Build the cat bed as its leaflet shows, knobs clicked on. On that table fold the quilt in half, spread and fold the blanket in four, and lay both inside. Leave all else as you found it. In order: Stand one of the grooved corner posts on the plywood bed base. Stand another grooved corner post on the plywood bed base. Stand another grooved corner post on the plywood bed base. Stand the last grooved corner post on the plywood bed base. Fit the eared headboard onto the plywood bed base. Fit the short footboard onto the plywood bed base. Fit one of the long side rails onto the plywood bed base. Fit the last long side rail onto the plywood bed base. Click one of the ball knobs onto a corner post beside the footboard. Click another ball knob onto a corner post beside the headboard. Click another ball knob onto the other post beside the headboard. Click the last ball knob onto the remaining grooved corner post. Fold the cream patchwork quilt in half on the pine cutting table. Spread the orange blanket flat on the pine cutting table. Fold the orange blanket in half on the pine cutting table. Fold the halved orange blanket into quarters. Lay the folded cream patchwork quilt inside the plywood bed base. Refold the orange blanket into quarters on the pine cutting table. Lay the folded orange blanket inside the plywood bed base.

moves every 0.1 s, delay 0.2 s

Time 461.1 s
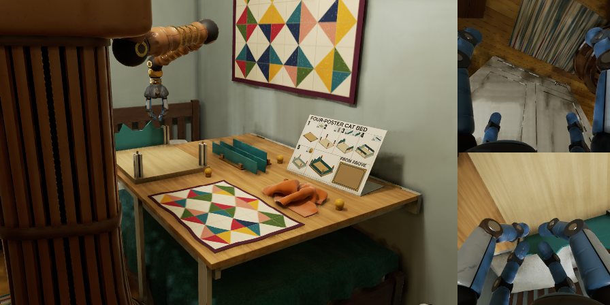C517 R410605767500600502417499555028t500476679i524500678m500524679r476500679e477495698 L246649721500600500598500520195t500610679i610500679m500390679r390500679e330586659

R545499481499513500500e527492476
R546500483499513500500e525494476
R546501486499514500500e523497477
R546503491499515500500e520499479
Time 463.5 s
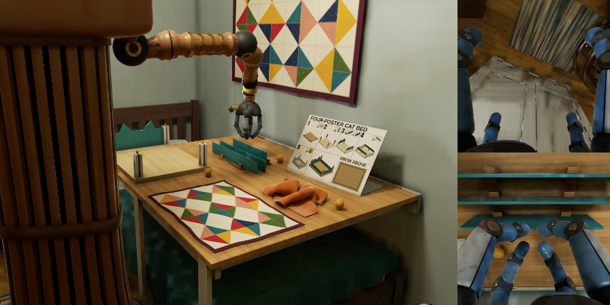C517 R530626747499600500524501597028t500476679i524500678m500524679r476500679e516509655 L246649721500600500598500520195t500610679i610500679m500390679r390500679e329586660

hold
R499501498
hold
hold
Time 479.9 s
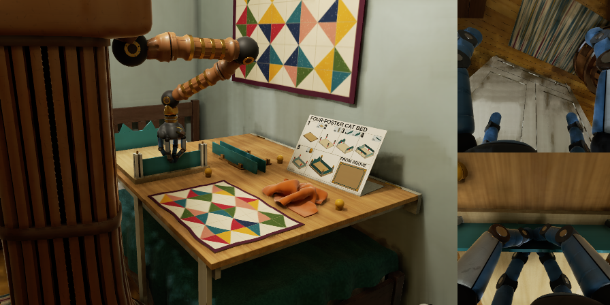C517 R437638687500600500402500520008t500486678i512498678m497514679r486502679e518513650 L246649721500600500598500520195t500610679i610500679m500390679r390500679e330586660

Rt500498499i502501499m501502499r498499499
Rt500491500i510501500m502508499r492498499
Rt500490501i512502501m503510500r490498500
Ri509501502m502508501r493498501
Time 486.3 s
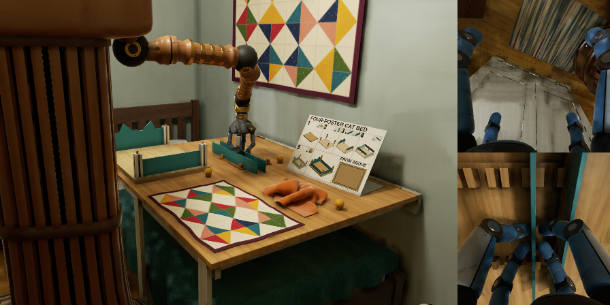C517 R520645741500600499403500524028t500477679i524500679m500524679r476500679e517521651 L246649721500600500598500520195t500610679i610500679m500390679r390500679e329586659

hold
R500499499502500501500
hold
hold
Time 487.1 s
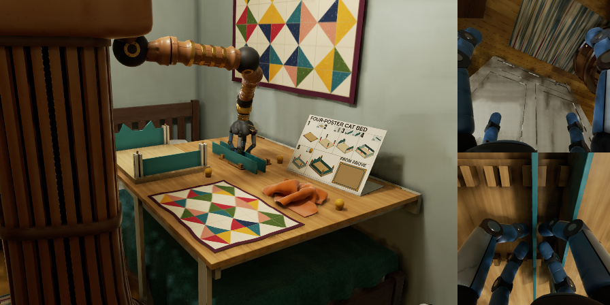C517 R520645741496600506403495524027t500477679i524500679m500524679r476500679e519523646 L246649721500600500598500520195t500610679i610500679m500390679r390500679e329586660

Rt500505500i494500500m500495500r505500500
Rt500505500i494500500m500494500r505500500
Rt500501500i498500500m500494500r506500500
Ri499500499m500499499r506500499
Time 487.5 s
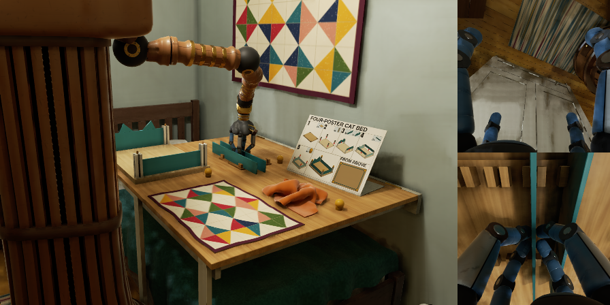C517 R520645741496600506403495524014t500484679i517500680m500517680r483500679e519523646 L246649721500600500598500520195t500610679i610500679m500390679r390500679e329586659

Rt500507496i490499494m499491494r508500495
Rt500517491i476499486m499478486r520501487
Rt500524485i465499476m499467477r530501477
Rt500524483i465498474m498466475r531502476
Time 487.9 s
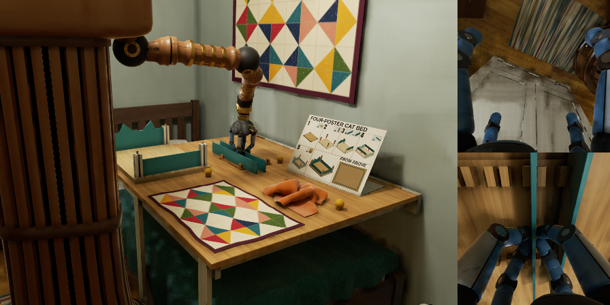C517 R520645741496600506403495524009t500486679i515501679m501515679r487499679e519523646 L246649721500600500598500520195t500610679i610500679m500390679r390500679e329586659

Rt500523484i466497475m497467476r530503477
Ri466496475r529503478
hold
hold
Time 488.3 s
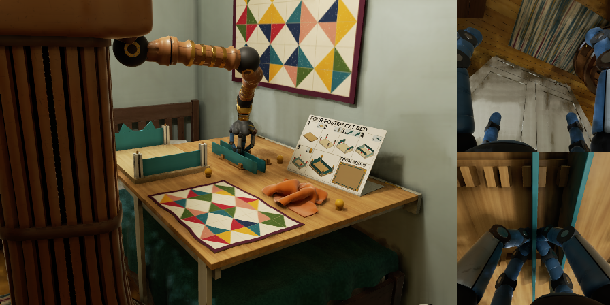C517 R520645741496600506403495524005t500488678i513502678m502513678r489498677e519523646 L246649721500600500598500520195t500610679i610500679m500390679r390500679e329586659

R499495499
R499490499
R499483498
R499478498i466494475m496468476r529504479
R499474499e501482501
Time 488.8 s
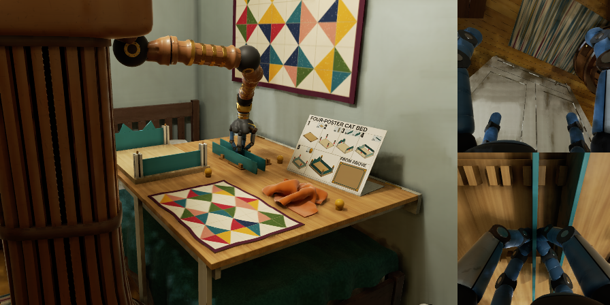C517 R520641741496600506403495524005t500488678i513502678m502513678r489498677e519520645 L246649721500600500598500520195t500610679i610500679m500390679r390500679e329586659

R498471500
R493471500
R488474501500499500500
R482477503t501522485i466493475r529506479e498484505
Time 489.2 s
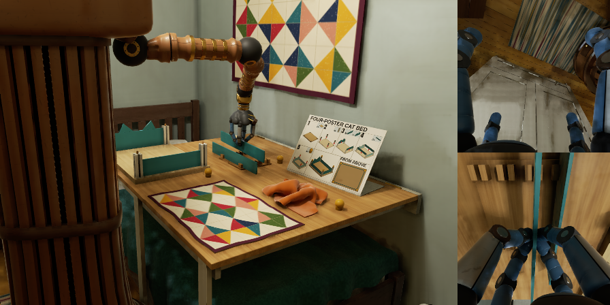C517 R519629741496600506403495524005t500488678i513502678m502513678r489498677e520512643 L246649721500600500598500520195t500610679i610500679m500390679r390500679e329586659

R479479503e496482509
R477480503
R477480503499499500500
R477479504t501523485i466492475m495468476
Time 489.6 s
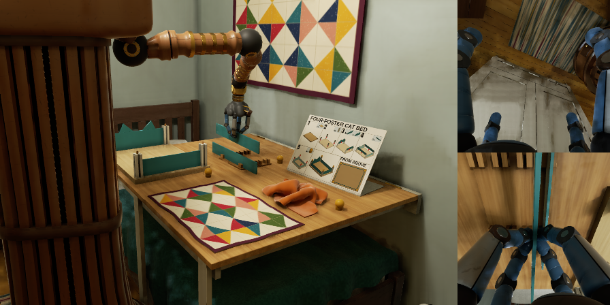C517 R510620743497600506403495523005t500488678i513502678m502513678r489498677e520504644 L246649721500600500598500520195t500610679i610500679m500390679r390500679e329587660

R476481504
R477481503t501523485i466491475r528507479
R477481503500499500500t501523485e494486511
R476483504t501523484e493485512
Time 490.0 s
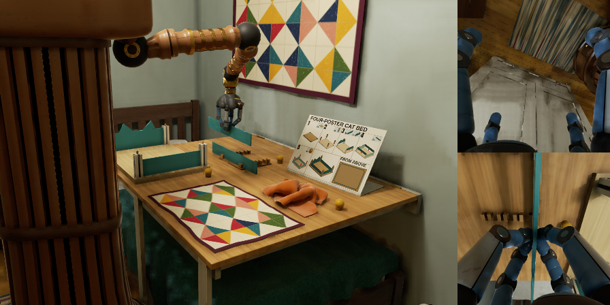C517 R500611745497600506403496523005t500488678i513502678m502513678r489498677e518499647 L246649721500600500598500520195t500610679i610500679m500390679r390500679e329587660

R474485504t501523484
R472491503t501523484i466490474r528508479
R471495503t501523484
R471498503t502523484e492499516
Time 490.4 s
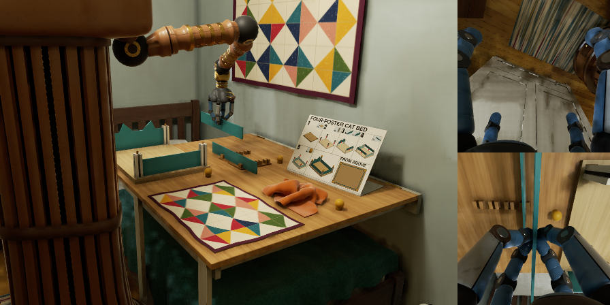C517 R489605748497600506403496522005t500488678i513502678m502513678r489498677e516493651 L246649721500600500598500520195t500610679i610500679m500390679r390500679e329586659

R470500503t502523484i466489474e491498517
R469500504t502523484m494468476e490498518
R469500503500499501500t502523484e491499516
R470500503t502523484r528509479e490499517
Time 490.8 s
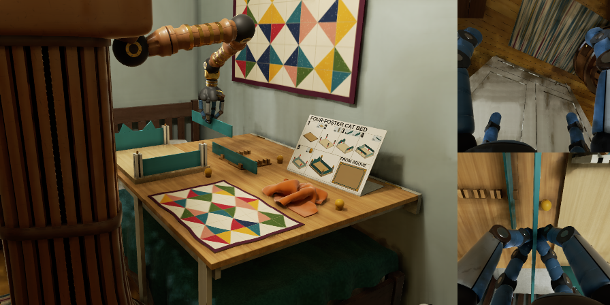C517 R476605750497600506403496522005t500488678i513502678m502513678r489498677e513492657 L246649721500600500598500520195t500610679i610500679m500390679r390500679e329586659

R471500503t502523484i466488474
R470501503t502523484
R470501503t502523484
R469500503t502523484
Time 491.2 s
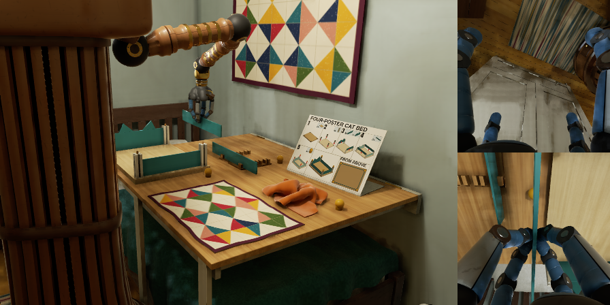C517 R463605753496600505402495521005t500488678i513502678m502513678r489499677e509492663 L246649721500600500598500520195t500610679i610500679m500390679r390500679e329586659

R470500503t502523484r528510479e486497519
R470501503500500500500t502523484i466487474e485498520
R471502502t502523484e486502519
R476508501t502523484m493468476
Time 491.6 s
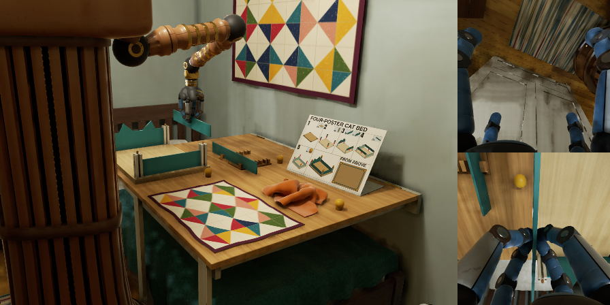C517 R450605755496600505402495521005t500488678i513502678m502513678r489499677e504492671 L246649721500600500598500520195t500610679i610500679m500390679r390500679e329586659

R484513500t502523484
R491513499t502523484i466486474
R496510499t502523484
R498505499t502523484r528511480
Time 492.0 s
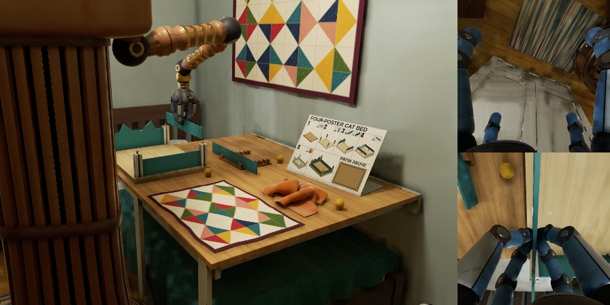C517 R443610756496600505402495521005t500488678i513502678m502513678r489499677e501494675 L246649721500600500598500520195t500610679i610500679m500390679r390500679e330586659

Rt502523484
Rt502523483r528511479
Rt502523483i466485473
Rt502523483r528512479
R500501499t503523484m492468476
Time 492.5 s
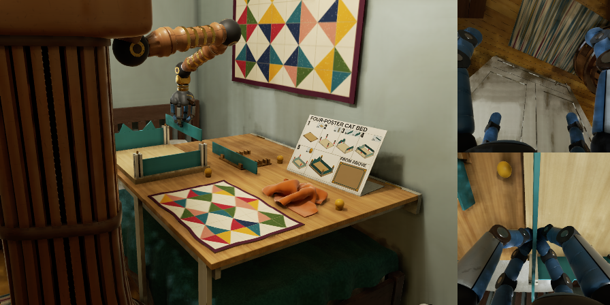C517 R442611756496600505402495521005t500488678i513502678m502513678r489499677e501496676 L246649721500600500598500520195t500610679i610500679m500390679r390500679e329586659

R500502499t503523484
R499503498500500499500t503523484
R499503498t503523484
R499502499t503523484i466484473
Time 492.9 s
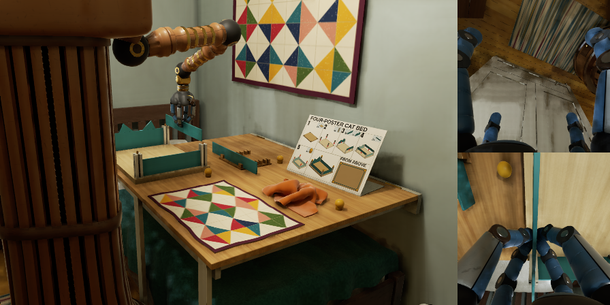C517 R443612756496600505402495521005t500488678i513502678m502513678r489499677e501497677 L246649721500600500598500520195t500610679i610500679m500390679r390500679e330586659

R499502499499499500500t503523484r528513479
Rt503523484
Rt503523484
Rt503523484
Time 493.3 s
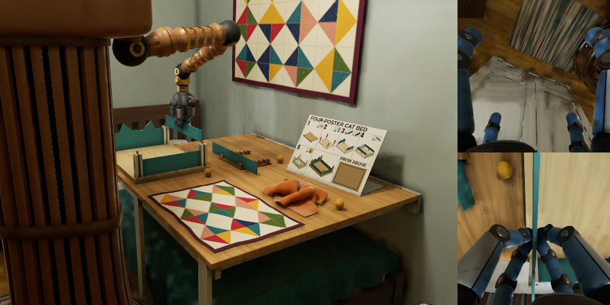C517 R442613756497600504402496520005t500488678i513502678m502513678r489499677e500497677 L246649721500600500598500520195t500610679i610500679m500390679r390500679e330586659

Rt503523484i466483473
Rt503523484
R499500499t503523484m491468476
R499502499t503523484
R499503499t503523484r527514480
R499504499501501500500t503523484
R499504499t503523484i466482473
